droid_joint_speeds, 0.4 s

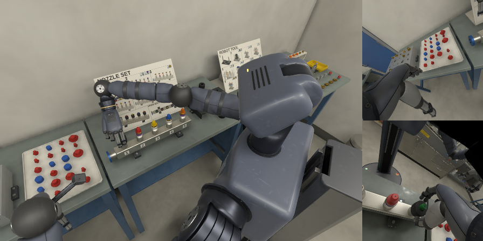R joints 89 -10 -82 23 118 -105 -106, 568 58 123, 0 1 -100, -81 59 1, 49, tips 15 15 125, 24 79 126, 6 78 126, -10 40 66, -21 39 59. L joints 22 65 4 121 63 -93 26, 470 391 167, 0 0 -100, -100 0 0, 96, tips 15 12 123, 21 -106 124, 4 -106 125, -13 -107 122, -28 -104 102. Torso joints 646. Base. Camera 56 359 761, 39 -60 -70, -83 -56 1

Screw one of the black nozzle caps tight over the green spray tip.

[0.00, 0.00, 0.00, 0.00, 0.00, 0.00, 0.00, 0.49, 0.000, 0.000, 0.000, 0.000, 0.000, 0.000, 0.000, 0.000, 0.000, 0.000, 0.000, 0.000, 0.000, 0.000, 0.000, -0.02, 0.00, 0.02, 0.00, 0.00, 0.00, -0.01, 0.00, 0.000, 0.000, 0.000, 0.000, 0.000, 0.000, 0.000, 0.000, 0.000, 0.000, 0.000, 0.000, 0.000, 0.000, 0.000, 0.000, 0.000, 0.000, 0.000]
